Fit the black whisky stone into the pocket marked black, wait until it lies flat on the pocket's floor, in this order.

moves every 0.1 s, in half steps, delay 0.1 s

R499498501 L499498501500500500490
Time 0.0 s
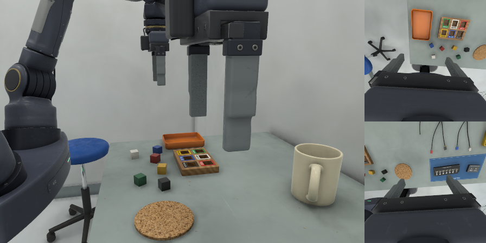C514 R508517312500600500520500402110e433444327 L484517428500600500520500402110e414442459

L499504487500498500500
L501512463500494500479
L505520441500492500500
R497498500 L507528422500490500470
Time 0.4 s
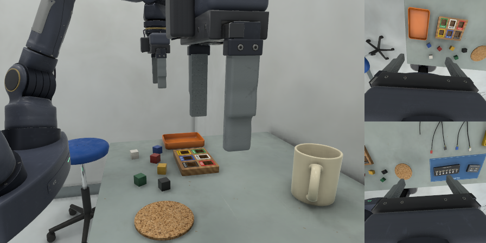C514 R509517312500600500520500402110e433444327 L485520420500600500524500403094e417443455

L507530414499488499500
L507532411499486499489
L509532413500486500500
L509532413500486500490
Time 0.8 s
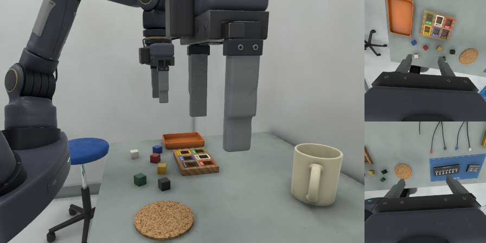C514 R508517312500600500520500402110e433444327 L487527400500600500534501406069e425447443

L509532413499484499500
L509536410499480499489
L509542415499482499500
L506552421499488499490
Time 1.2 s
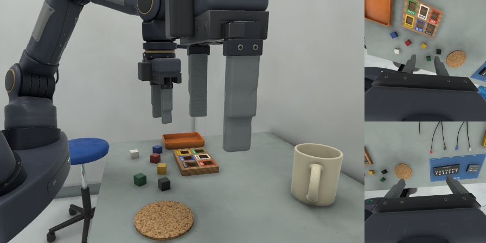C514 R508517312500600500520500402110e433444327 L489536381500600500546500411048e431454428

L505560438
R497498503 L504568455
L502564473
L499550487
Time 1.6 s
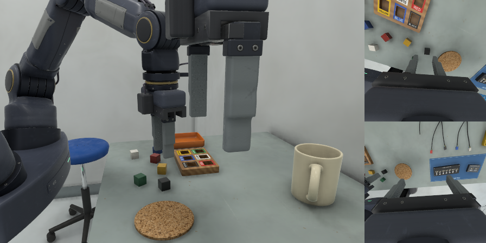C514 R508517312500600500520500402110e433443327 L491550370500600500548500412038e436462418

L499534499
L497518503
L497508503
L499504501
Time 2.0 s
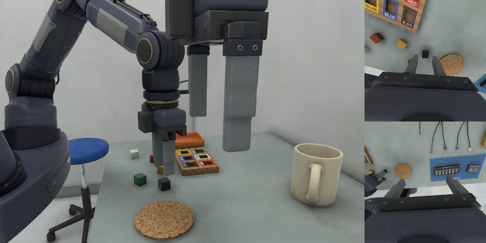C514 R508517312500600500520500402110e433443327 L491556369500600500548500412038e438464417

L499502501
hold
hold
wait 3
L496496504
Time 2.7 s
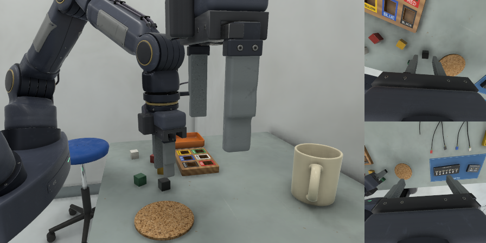C514 R508517312500600500520500402110e433443327 L491556369500600500548500412038e438464417

hold
hold
L499500501
L497512500
L497524500
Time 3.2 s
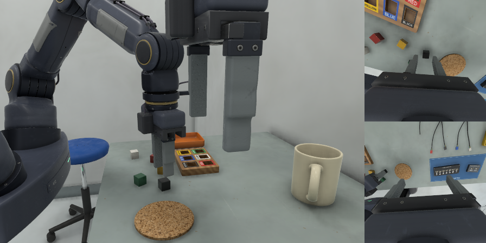C514 R508517312500600500520500402110e433443327 L490556369500600500548500412038e438464417

L499526501
L499520501
L499512501
L499504501500500500462
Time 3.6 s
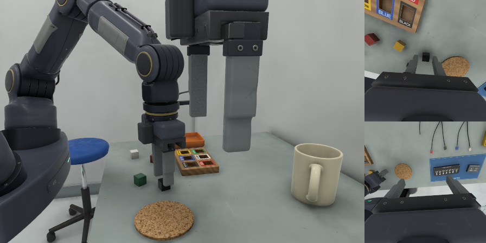C514 R508517312500600500520500402110e433443327 L490562369500600500548500412038e439466416

L499502501
L499502501
hold
hold
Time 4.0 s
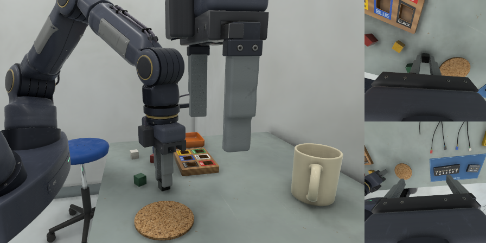C514 R508517312500600500520500402110e433443327 L490562369500600500548500412019e439466416

hold
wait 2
L497476503500502500500
L500450506500504500500
L511438517497510494500
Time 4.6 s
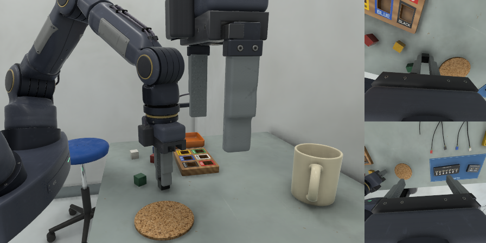C514 R508517312500600500520500402110e433443327 L491559370500600500547500412019e438464417

L521448535495516491500
L536468556493522490500
L547488568495526488500
L544500565495526488500
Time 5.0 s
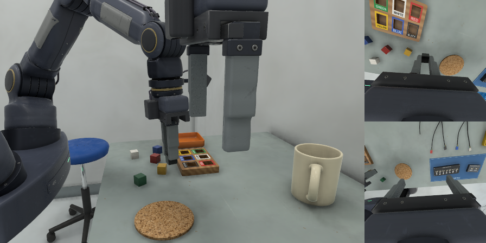C514 R508517312500600500520500402110e433444327 L497550379506600496534494406019e438459428

L536504554496524487500
L524514540495516486500
L513522526495506488500
L507520513496500493500
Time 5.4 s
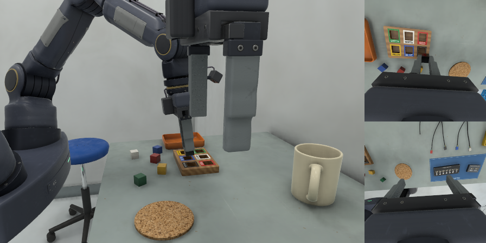C514 R508517312500600500520500402110e433443327 L504553389515598491519488403019e439458436

L501514504
L497508503
L496504501
hold
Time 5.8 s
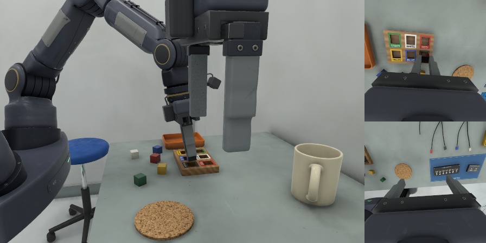C514 R508517312500600500520500402110e433443327 L505556390517598490519486403019e440459436

L499500501
hold
hold
L499502501
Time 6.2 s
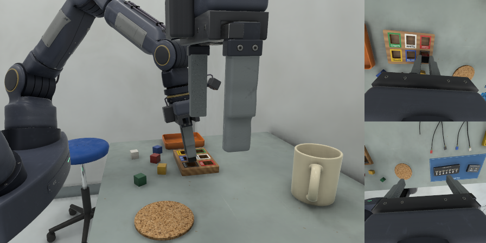C514 R508517312500600500520500402110e433443327 L505556390517598490519486403019e440459436

L499506501
L499508501
L499506501
L497504503
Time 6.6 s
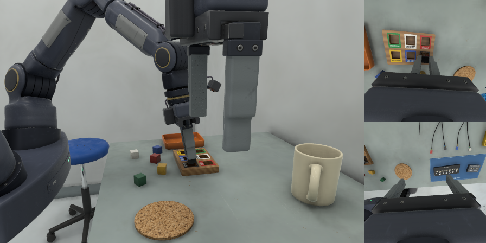C514 R508517312500600500520500402110e433443327 L505558390517598490519486403019e440460435

L496502504
L497502503503500506500
L500504500507500510500
L500506497508500514500
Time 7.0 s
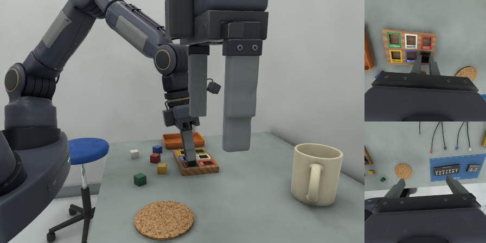C514 R508517312500600500520500402110e433443327 L505559391514599491520489403019e442462434

L499506499511500517500
L500506500511500515500
L500506500508500512500
L499504501504500507500
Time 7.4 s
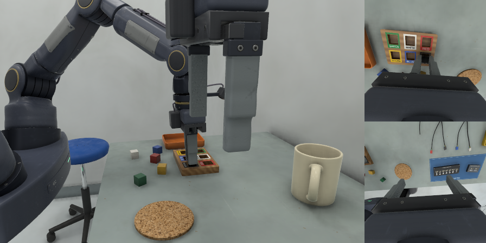C514 R508517312500600500520500402110e433443327 L506560390502600499520498402019e446468430

hold
hold
L499500501500500500515
hold
hold
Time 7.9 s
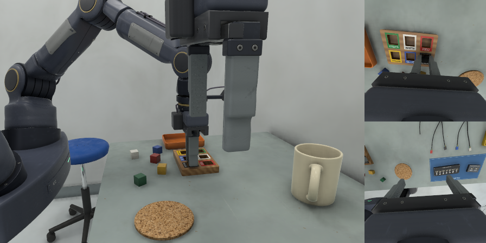C514 R508517312500600500520500402110e433443327 L506561390500600500520500402019e447468430

hold
L499496501500500500504
L497480500
L497458500500500500509
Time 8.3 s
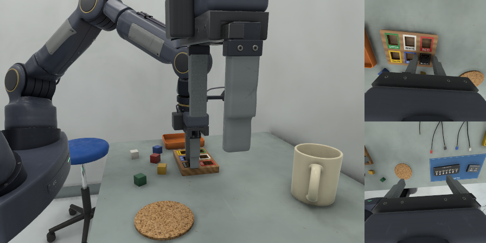C514 R508517312500600500520500402110e433443327 L506561390500600500520500402038e446468430

L499436501
L497422503500500500509
L496420501
L497420500500500500509
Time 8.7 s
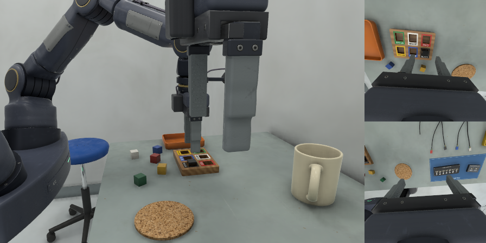C514 R508517312500600500520500402110e433443327 L506546390500600500520500402056e442463431

L499436501
L499454501
L497476503
L497492503
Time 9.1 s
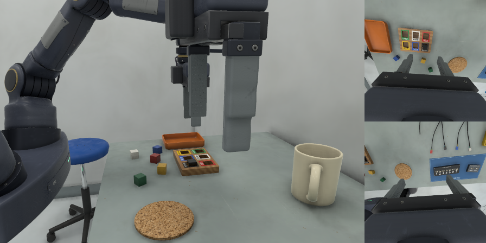C514 R508517312500600500520500402110e433443327 L506534390500600500520500402065e440461431

hold
hold
hold
hold
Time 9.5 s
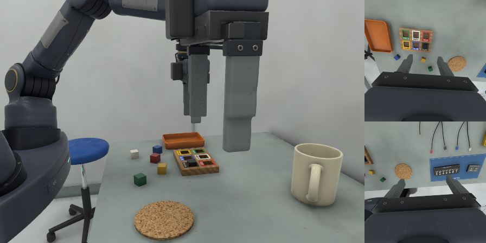C514 R508517312500600500520500402110e433443327 L506534390500600500520500402065e440461431

hold
hold
hold
hold
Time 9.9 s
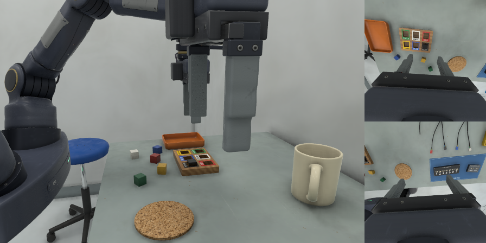C514 R508517312500600500520500402110e433443327 L506534390500600500521500402065e440461431

hold
hold
hold
hold
